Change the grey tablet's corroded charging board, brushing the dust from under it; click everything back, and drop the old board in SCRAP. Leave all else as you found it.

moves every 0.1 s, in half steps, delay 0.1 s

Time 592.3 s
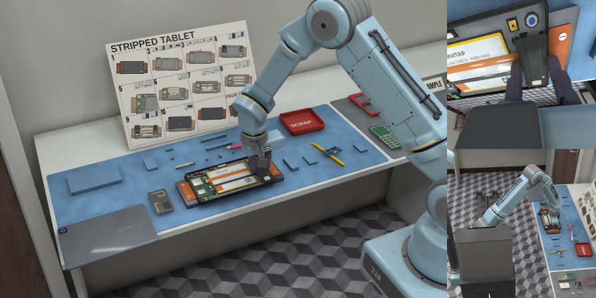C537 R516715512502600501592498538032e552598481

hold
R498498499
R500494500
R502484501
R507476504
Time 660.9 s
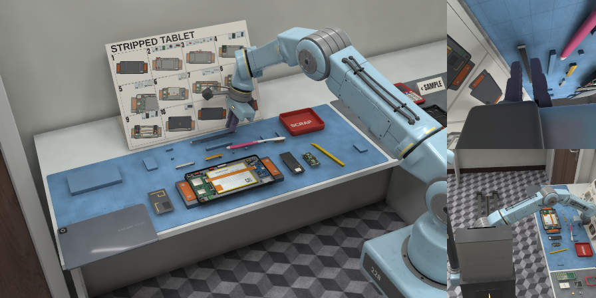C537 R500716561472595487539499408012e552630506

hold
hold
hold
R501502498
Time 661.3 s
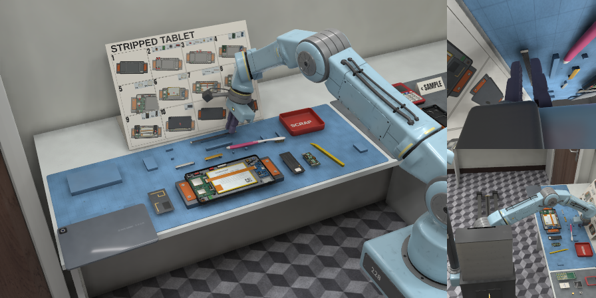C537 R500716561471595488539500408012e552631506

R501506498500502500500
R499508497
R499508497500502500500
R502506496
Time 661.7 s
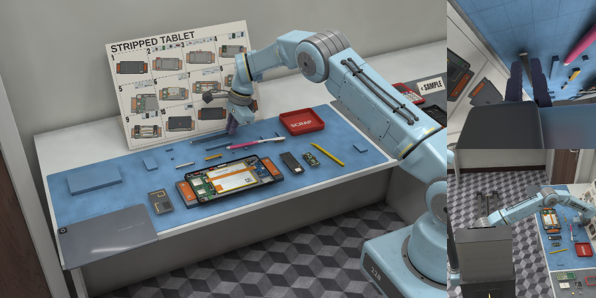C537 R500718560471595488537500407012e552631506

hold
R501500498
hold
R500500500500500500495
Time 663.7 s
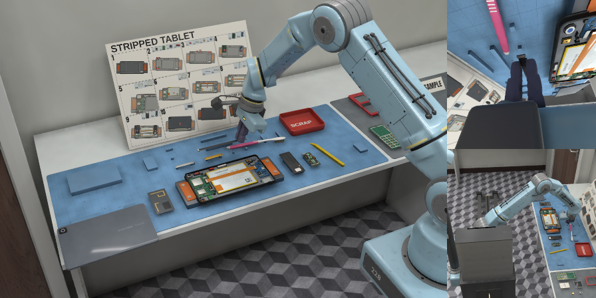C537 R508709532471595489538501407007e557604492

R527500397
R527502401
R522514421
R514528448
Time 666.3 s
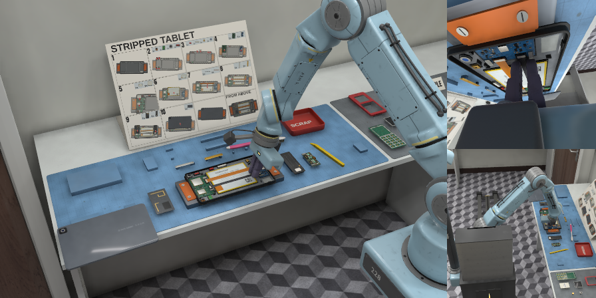C537 R514716509471595488539500408013e560597487

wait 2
R500498500
R499496502
R499496502
hold
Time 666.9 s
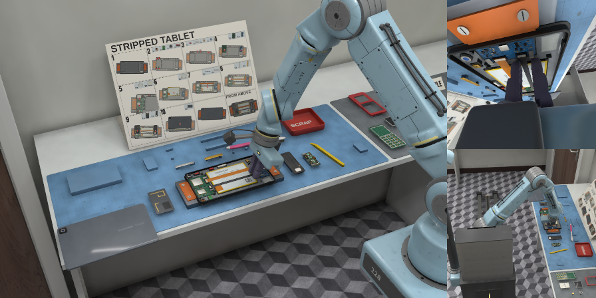C537 R514715509471595488539500408013e560597486

hold
R494480506501500498500
R485462515503500495500e490484472
R461470536505500487500
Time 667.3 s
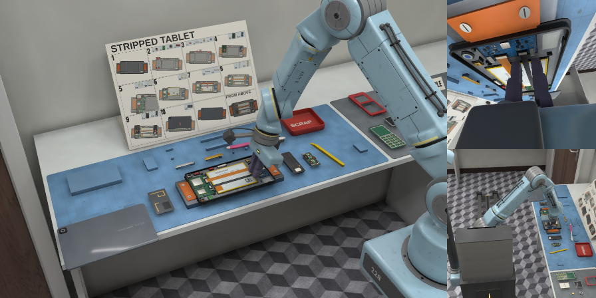C537 R514713509472595488539500408013e559596485

R440490559506500480500
R426500567508500477500
R428502568510502476500
R430506565512502477500
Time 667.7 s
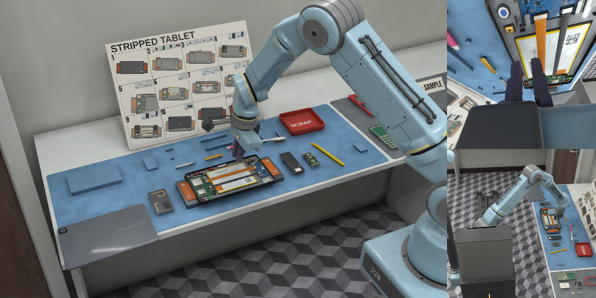C537 R502709520484598492539499408013e546602479

R433512562511500479500
R458528541507500486500
R481544519
R494536506
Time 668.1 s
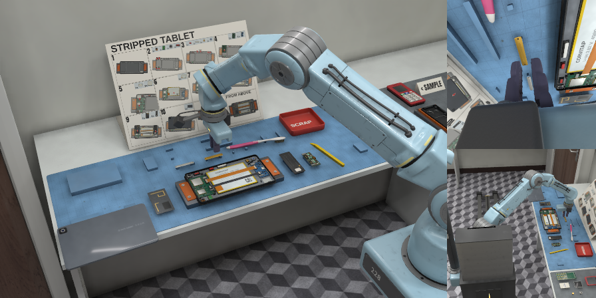C537 R489712532499600500538500408013e532619478

R499518502500500500500
hold
hold
hold
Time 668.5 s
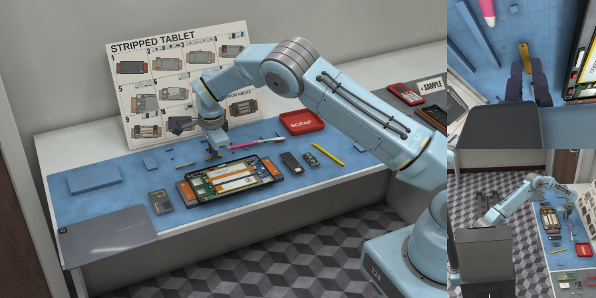C537 R488717533500600500538500407013e531623479

R500502500
R501506498500498500500
R501508498
R499508497
hold
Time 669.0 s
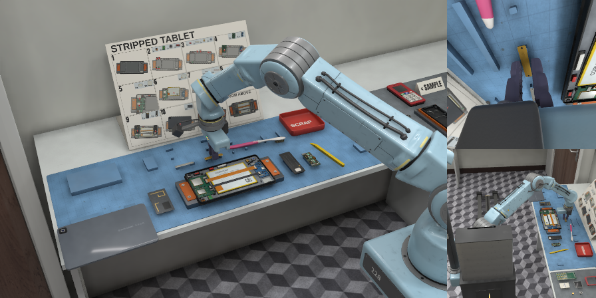C537 R488718533500600500539500408013e531624479

R501504498
R501502498500500500496
hold
hold
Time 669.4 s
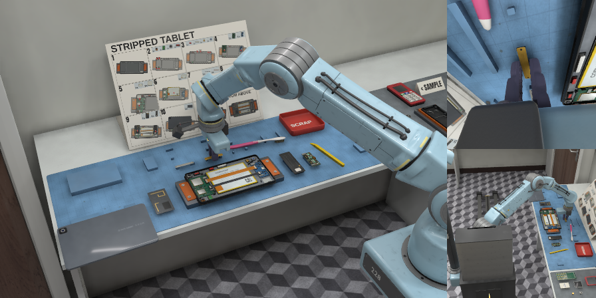C537 R488719532500600500539500408010e531624479

R500500500500500500497
hold
hold
hold
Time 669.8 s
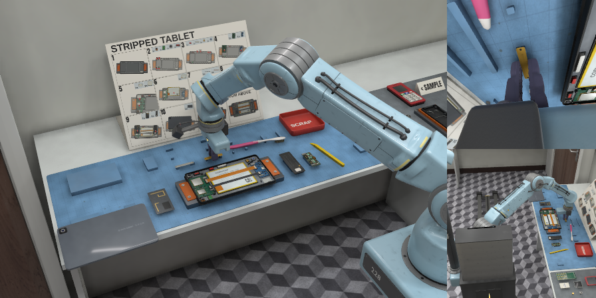C537 R488719532500600500539500408009e531624479

hold
R500484500
R503468499500496500500
R514456491500480500500
R525456482500462500500
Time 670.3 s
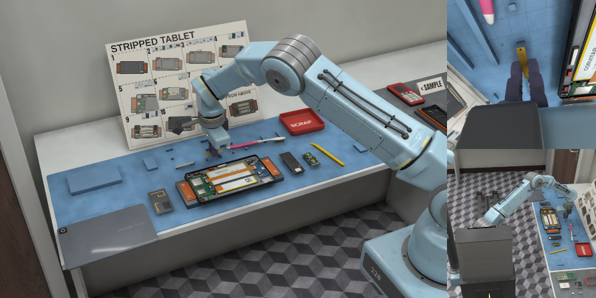C537 R489713531500600500545500411009e532619478

R534468475500448500500
R538488470498438499500e537452506
R540500471498436499500
R542500472500436500500
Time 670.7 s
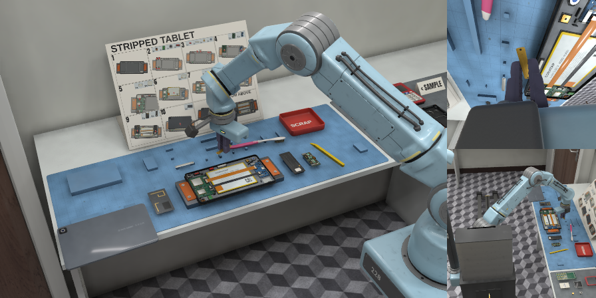C537 R497709526500600500579500438009e540608478

R541500470500436500500
R541500470500436500500
R540500471500436500500
R541500470500436500500
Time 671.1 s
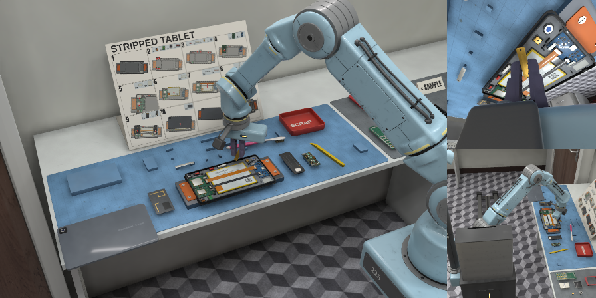C537 R507709519499600500599501483009e548601479

R541500470500436500500
R538504470501438498500
R534518475501446498500
R524528481500460500500
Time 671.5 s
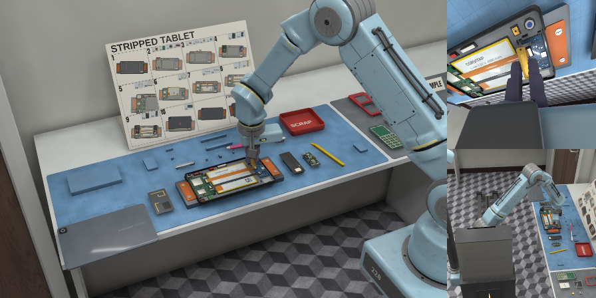C537 R514710514499600501597500525009e553597480

R514522491500478500500
R504510497
R500504500
hold
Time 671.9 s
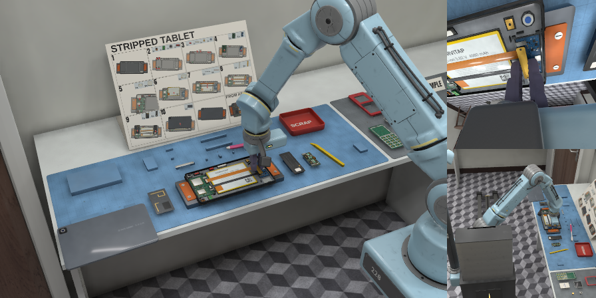C537 R517714512499600501592500538009e554597482

hold
R500502500
R501506503
R501506503
R500504500500500500505
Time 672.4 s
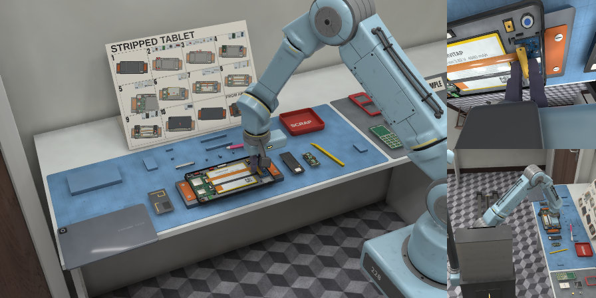C537 R517715512499600501593500538009e554598482

R500502500
hold
hold
R500500500
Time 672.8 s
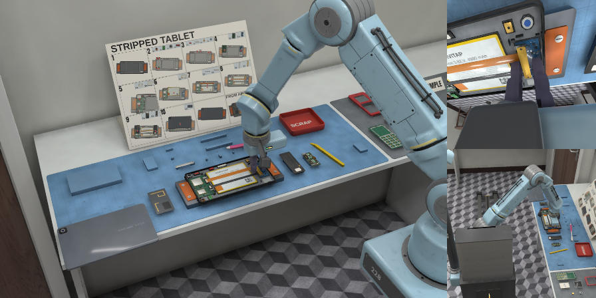C537 R517715512499600501592500538014e554598483

R500496500
R500490500
R504492502
R509498505498498499500
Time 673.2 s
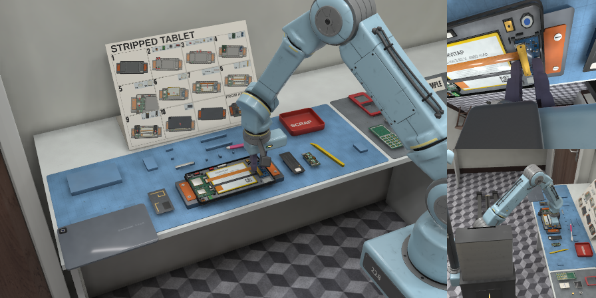C537 R517714512499600501593500538014e554597482

R507500504
hold
hold
R500500500500500500486
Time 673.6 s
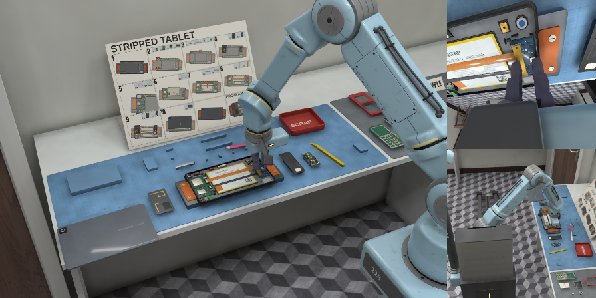C537 R518714513500600500592500539014e555597483

R500500500
hold
hold
hold
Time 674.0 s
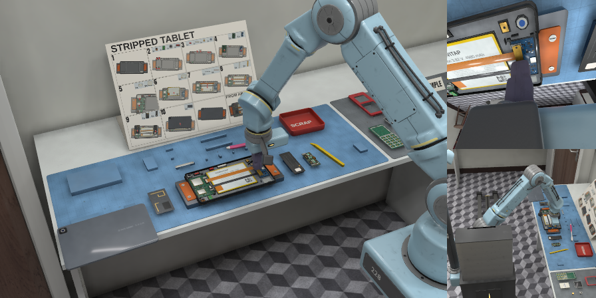C537 R518714513500600500592500539000e555597483

hold
hold
hold
R500502500
R500504500
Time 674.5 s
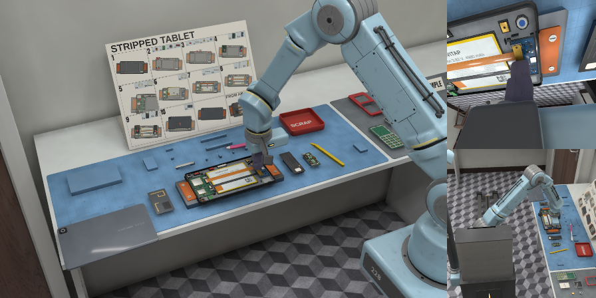C537 R518714513500600500592500539000e555597483

R500510500
R500514500
R500516500
R500520500
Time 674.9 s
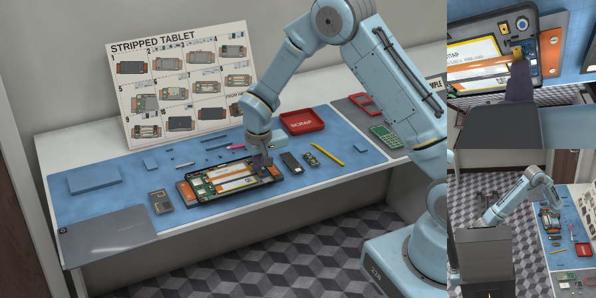C537 R518715513500600500592500539000e554598483

R500522500
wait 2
R500504500
R504486502500500500531e515492501
R526476511500500500500
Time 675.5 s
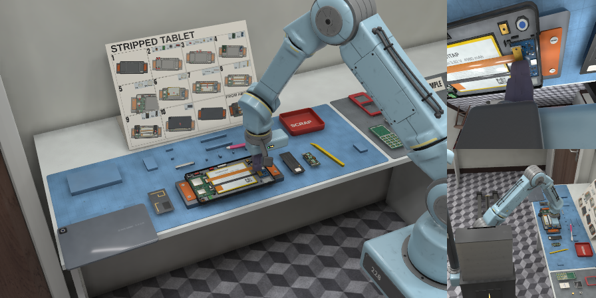C537 R518715513500600500592500539000e554598483

R553476524
R571488533
R576500536
R559516529
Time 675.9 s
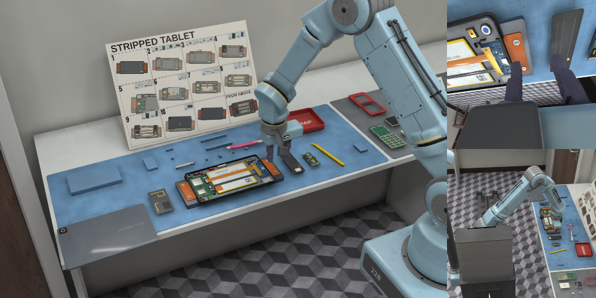C537 R532711519500600500592500539037e565594487

R535530516
R515526506
R505512503
hold
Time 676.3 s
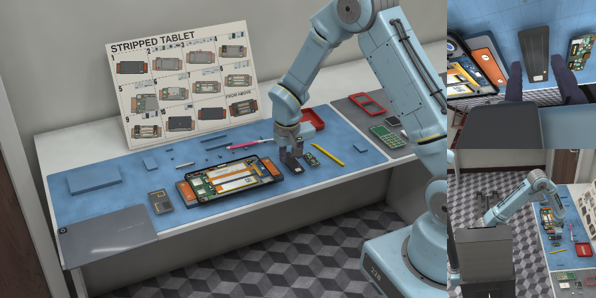C537 R537716522500600500592500539037e566596490

hold
hold
R502504501500502500500
R501510503
R504510502
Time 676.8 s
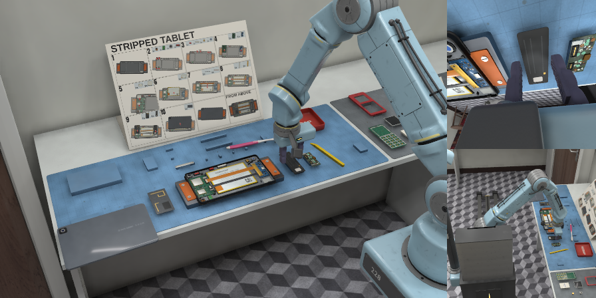C537 R537717522500600500593500538037e566597491

hold
R502502501
R499500502500500500493
R500500500
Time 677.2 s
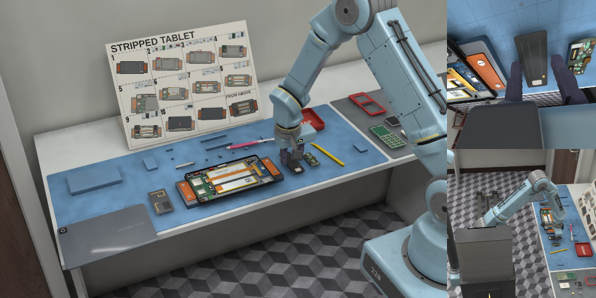C537 R537718522500600500593500538037e566597492

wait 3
R500500500500500500497
hold
hold
R500492500
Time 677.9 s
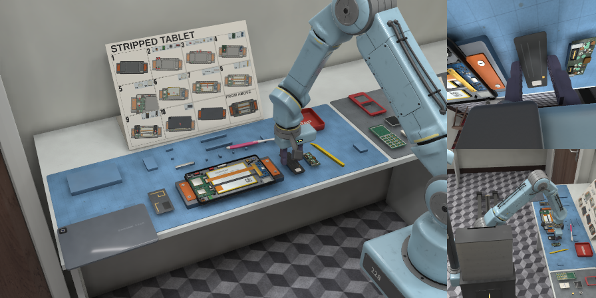C537 R537718522500600500593500538032e566597492

R496482498
R481468490
R457462479
R430476465501500498500
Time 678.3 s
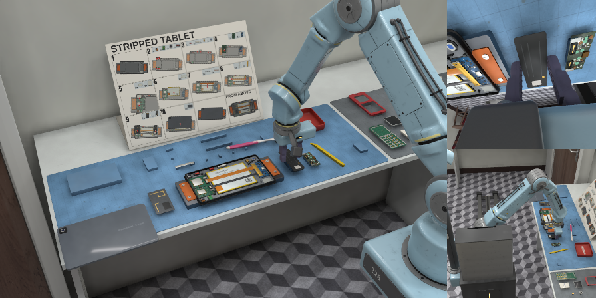C537 R534713521500600500593500538032e565594487

R414494457
R423512462501498498500
R447518472
R472516485
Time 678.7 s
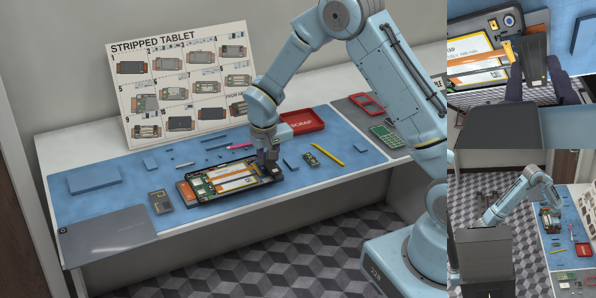C537 R518712512501600501592499539032e554597481

R491508495
R500502500500500500500
hold
hold
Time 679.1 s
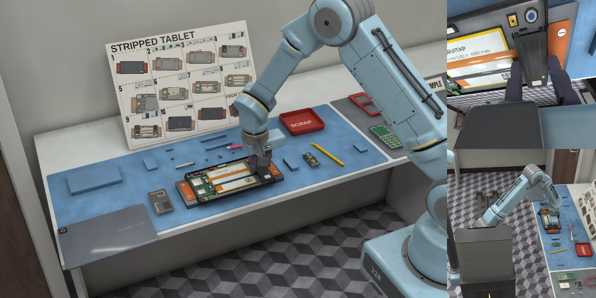C537 R516714511501600501592499538032e553597481

hold
R499504502
R498506504
R499506502
R500504500500500500504
